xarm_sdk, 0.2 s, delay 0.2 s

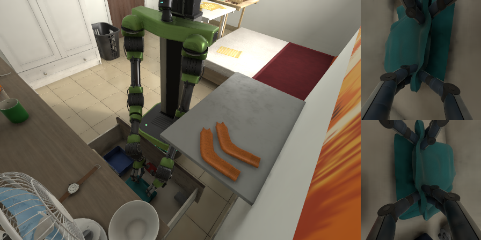R 625 189 371, 58 27 -77, 81 -11 57, 2, tips 0 -7 143, 12 9 147, -12 15 145. L 643 304 369, 51 -30 -80, -82 12 -56, 1, tips 0 2 143, 12 -13 149, -12 -19 145. Base. Camera 945 617 1487, -61 -31 -73, -52 85 7
right.set_servo_cartesian([624.6, 188.5, 370.8, 143.6, -16.5, 93.8])
right.set_gripper_position(15)
right.move_thumb(0.0, -7.3, 142.7)
right.move_index(11.5, 8.7, 147.2)
right.move_middle(-11.5, 15.3, 144.6)
left.set_servo_cartesian([642.5, 304.1, 369.1, -144.9, -10.5, -105.4])
left.set_gripper_position(9)
left.move_thumb(0.0, 2.4, 142.9)
left.move_index(11.5, -12.8, 148.6)
left.move_middle(-11.5, -19.2, 144.8)
base.move(0.0, 0.0, 0.0)

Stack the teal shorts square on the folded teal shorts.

right.set_servo_cartesian([611.1, 190.6, 360.0, 146.4, -16.9, 93.0])
right.set_gripper_position(0)
right.move_thumb(0.0, 9.3, 133.8)
right.move_index(11.5, -10.8, 137.4)
right.move_middle(-11.5, 4.4, 140.0)
left.set_servo_cartesian([628.8, 306.7, 358.9, -148.0, -10.9, -104.8])
left.set_gripper_position(4)
left.move_thumb(0.0, -14.4, 133.7)
left.move_index(11.5, 11.6, 137.3)
left.move_middle(-11.5, -10.5, 141.8)
base.move(0.0, 0.1, 0.0)
